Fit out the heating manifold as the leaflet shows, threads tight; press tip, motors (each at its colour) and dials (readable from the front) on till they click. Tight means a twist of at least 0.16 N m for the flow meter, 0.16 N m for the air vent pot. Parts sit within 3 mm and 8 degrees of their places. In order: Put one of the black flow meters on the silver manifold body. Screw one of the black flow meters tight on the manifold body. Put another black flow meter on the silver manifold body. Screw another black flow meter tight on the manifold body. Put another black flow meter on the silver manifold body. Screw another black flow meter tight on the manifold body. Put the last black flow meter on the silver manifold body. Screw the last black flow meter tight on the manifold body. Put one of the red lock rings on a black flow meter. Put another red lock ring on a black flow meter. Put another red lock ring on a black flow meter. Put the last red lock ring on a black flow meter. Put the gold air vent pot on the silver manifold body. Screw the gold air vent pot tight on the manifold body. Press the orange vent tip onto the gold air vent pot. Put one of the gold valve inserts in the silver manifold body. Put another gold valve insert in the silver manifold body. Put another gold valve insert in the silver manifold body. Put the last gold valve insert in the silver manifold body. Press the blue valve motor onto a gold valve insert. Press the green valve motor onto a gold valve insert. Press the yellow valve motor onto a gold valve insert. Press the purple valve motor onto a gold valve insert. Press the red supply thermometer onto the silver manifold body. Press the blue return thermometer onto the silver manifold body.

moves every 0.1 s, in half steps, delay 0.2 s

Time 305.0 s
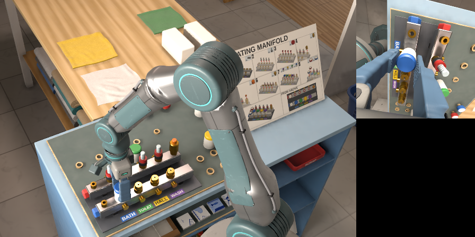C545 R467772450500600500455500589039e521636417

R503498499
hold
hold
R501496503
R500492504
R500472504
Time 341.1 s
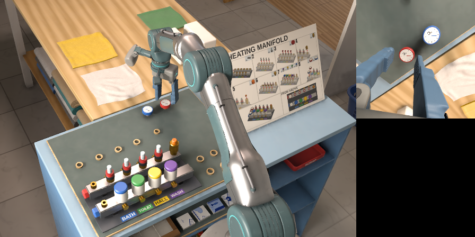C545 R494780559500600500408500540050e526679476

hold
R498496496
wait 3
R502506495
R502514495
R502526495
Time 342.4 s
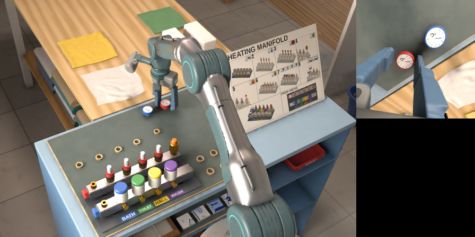C545 R494788558500600500408500540050e526682478

hold
R499498498500500500482
hold
hold
hold
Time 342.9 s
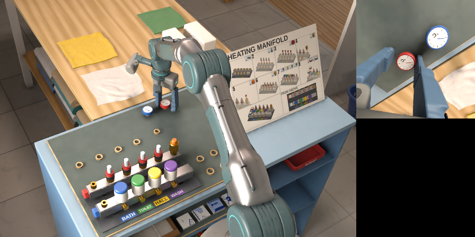C545 R494788558500600500408500540039e526682478

hold
R498496496500500500493
R498496496500500500504
hold
hold
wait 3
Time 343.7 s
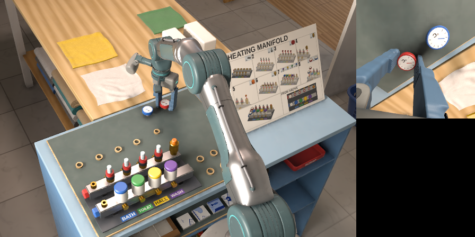C545 R494788558500600500408501540038e526682478

R498476496
R498450495
R492420486
R487402471
R473396444
R462404418500500500500
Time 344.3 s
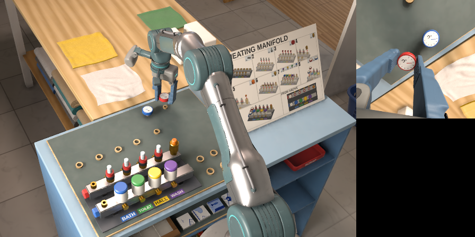C545 R493773555500600500408500540038e526673473

R452432401
R449464394
R448488392
R448496392
R448498392
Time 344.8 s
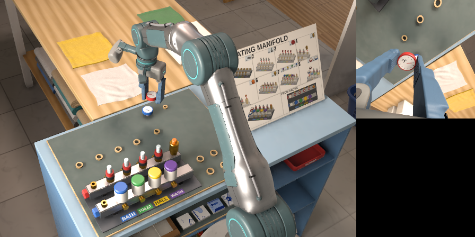C545 R480759530500600501408500540038e524654454

R450498391
R450496391
R448496392
R449498394
R449500394
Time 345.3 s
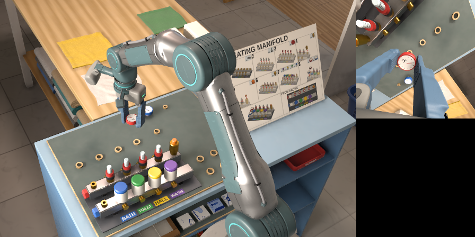C545 R466759501500600501408500540038e519645438

R451498393
R451498393
R451498395
R450498397
R456498410
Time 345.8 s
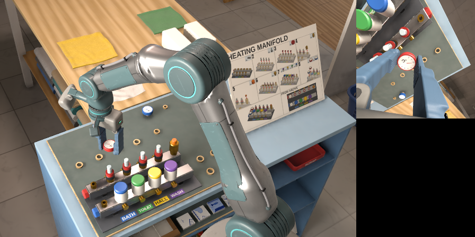C545 R453759475500600501408500540038e516642427

R466504428
R483524455
R494544481
R499552494
R502546499500500500500
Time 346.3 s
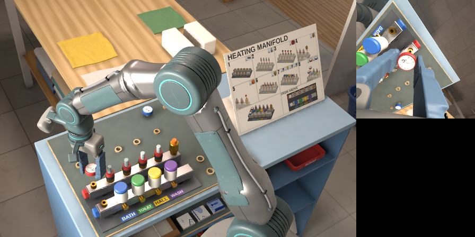C545 R443765456500600500408500540038e510642420

R504526498
R504508498
hold
hold
hold
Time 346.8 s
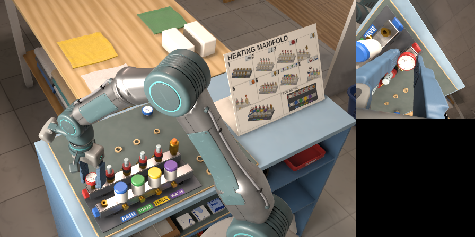C545 R443772455500600500408500540038e507645421

hold
hold
R505498502
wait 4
R503502501
R503506501
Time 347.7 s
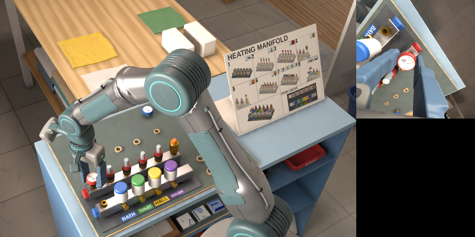C545 R444772456500600500408500540038e507645421

R504508500
R504506498
R502506499
R503508501
R504510500
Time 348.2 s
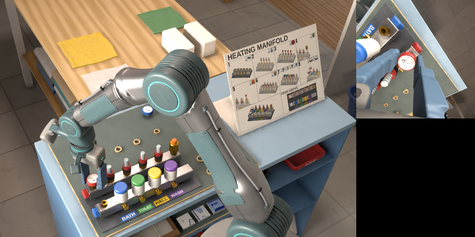C545 R444774456500600500408500540038e505645422

R504510500
R504510500
R504512500
R504514500
R504512500
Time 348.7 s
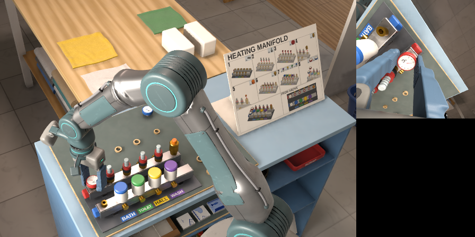C545 R443776456500600500408500540038e504646423

hold
hold
R505502502
R505498502
hold
hold
R504496498500500500500
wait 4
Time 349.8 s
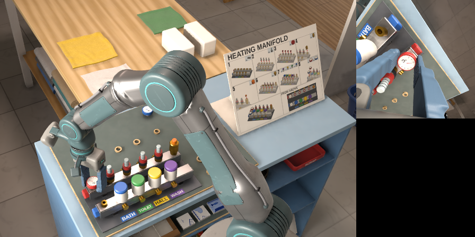C545 R443777456500600500408500540038e504646423

hold
hold
hold
R504496498500500500514
R504496498500500500509
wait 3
R504498498
hold
hold
R501498502
R499492503
R499474503
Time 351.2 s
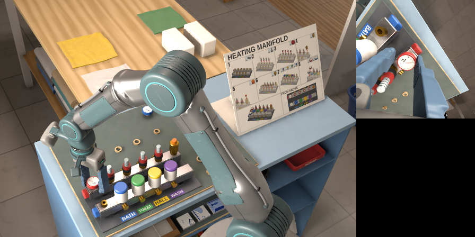C545 R443776456500600500408500540047e504647423

R501452502
R503430501
R505418502500498500505
R511438519
R518468542500500500500
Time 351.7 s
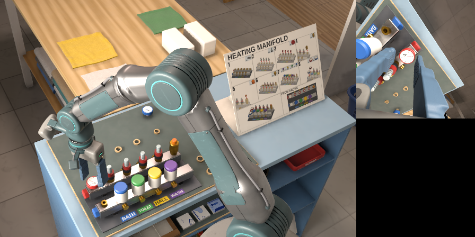C545 R443765456500600500408500540047e511642419

R529490572
R537496595
R542498606
R545498609
R545498609502500499503
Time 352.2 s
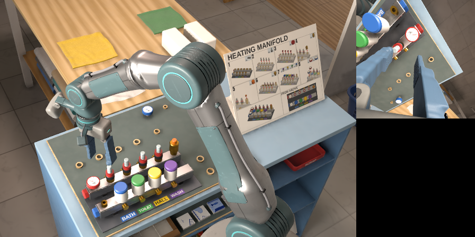C545 R450759474500600500408500539052e514643428

R543496610502500499503
R543496610502500499503
R545498609503500501494
R543500610
R543502610
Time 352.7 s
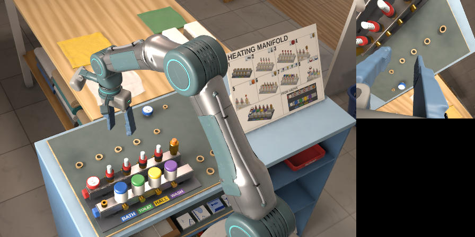C545 R460758501500600499408501539055e516648440

R543520610
R543540608
R541564604
R538576597
R528572571
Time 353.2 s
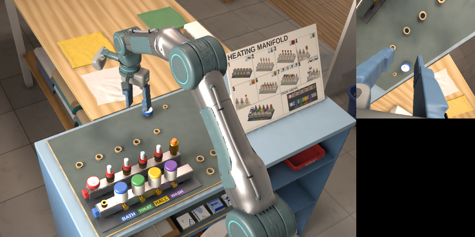C545 R472765535500600500408500539049e518665462

R518554542
R507528517
R502508504502500499500
R499500498
hold
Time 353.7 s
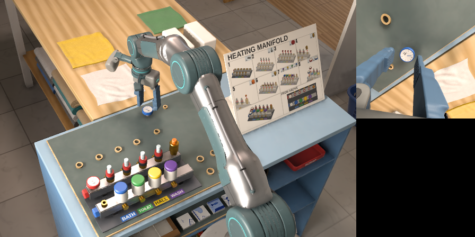C545 R478779549500600500408500539049e518676471

hold
hold
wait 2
R498496496
hold
R500498496
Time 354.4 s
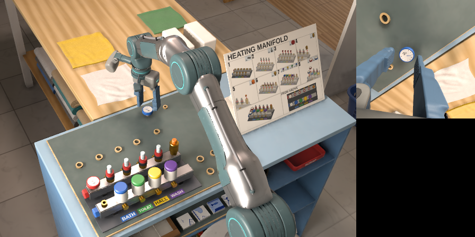C545 R478780549500600500408500539049e518677471

hold
hold
hold
R501504497
R501512497
R501526497
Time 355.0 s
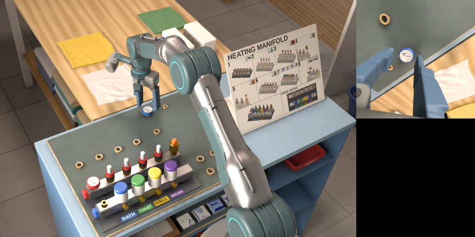C545 R478780549500600500408500539049e518676471

R503534497
R505528496
R505514496
R505506496
R503502497
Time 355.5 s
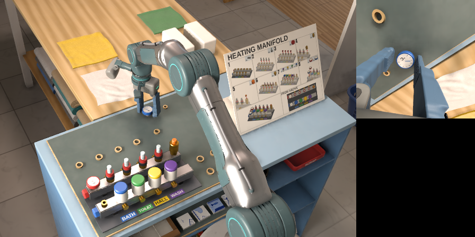C545 R478787548500600500408500539049e517679473

hold
R499498498500500500482
hold
hold
hold
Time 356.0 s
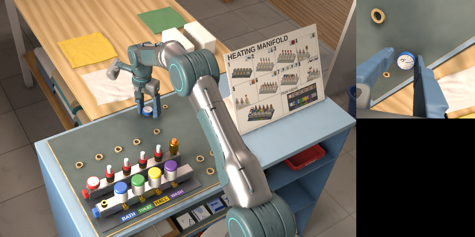C545 R478788548500600500408500539041e517680473

hold
hold
hold
R499498498501500502504
hold
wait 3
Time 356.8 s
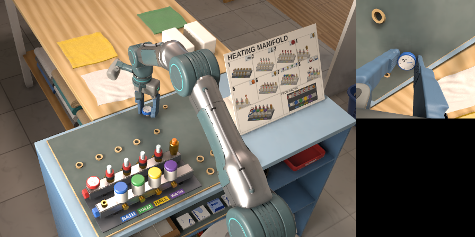C545 R479788548500600500408500539038e518680473

R499476498
R498450496
R495418485
R495400467
R488394438
R480406410
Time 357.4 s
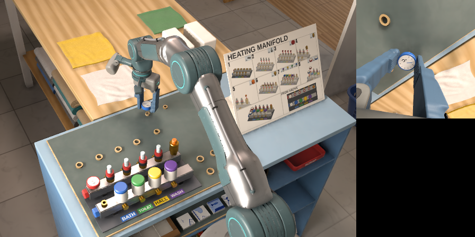C545 R478776546499600501408499539038e519670467

R474436391
R473468383
R474488381
R474496382
R475498382
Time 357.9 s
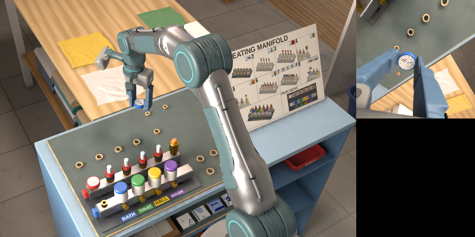C545 R472759520500600501408499539038e520650447

R475498382
R476498381
R476498382
R475498382
R475498382
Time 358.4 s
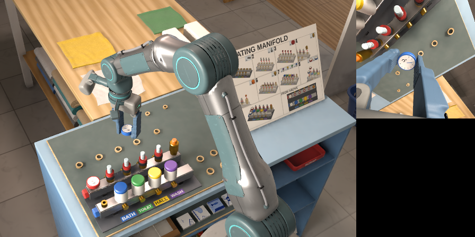C545 R465759489500600501408499539038e521640430

R475498384
R475498384
R476498386
R477498392
R482500414
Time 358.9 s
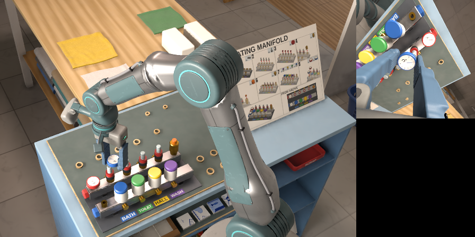C545 R458759460500600501408499539038e521636418

R489504439
R495522467
R500542489
R502550499
R502546499500500500500
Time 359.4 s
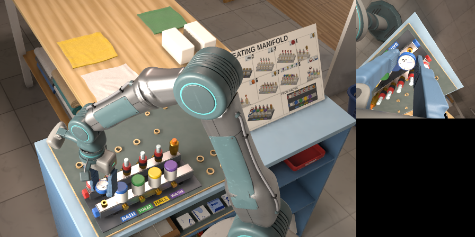C545 R453763440500600500408500539038e518636411

R504528498
R504510498
hold
hold
hold
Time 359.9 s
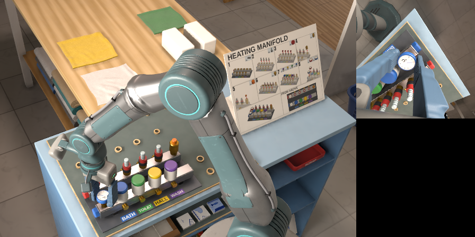C545 R453772440500600500408500539038e514638413

hold
R504496500
hold
hold
R503498501
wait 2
R502502499
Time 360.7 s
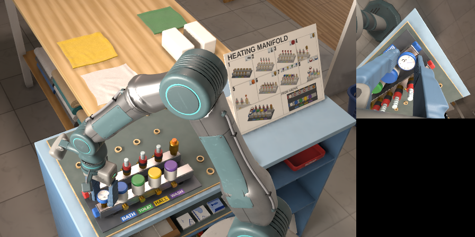C545 R454771440500600500408500539038e514638413

R501506497500502500500
R502508499
R502506499
R504506498
R504508498
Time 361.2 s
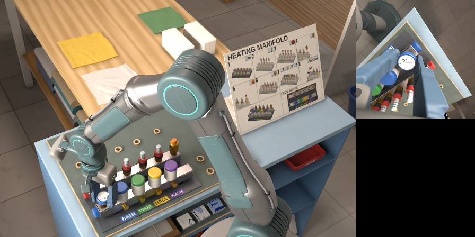C545 R453773440500600500408500540038e512639414

R504512498
R504516498
R504520498
R504522498
R502496499
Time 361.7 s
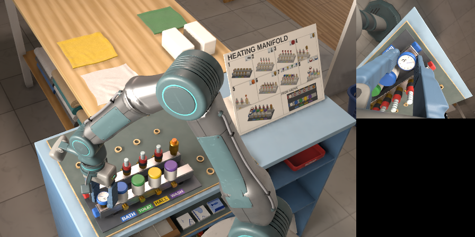C545 R453774440501600500408501540038e511639414

hold
hold
hold
hold
hold
